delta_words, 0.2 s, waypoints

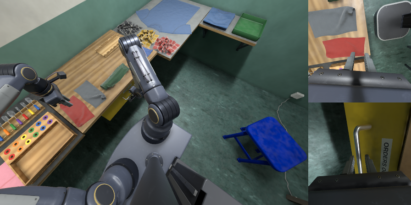R -197 822 453, -53 77 36, -63 -64 43, 29. L -447 501 223, 0 100 0, 64 0 -76, 26. Base. Head -55 66. Camera 1533, 0 91 41, 100 0 0

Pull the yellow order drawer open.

R away 1 tipaway 0 close 29 L right 0 B500500500 E501500
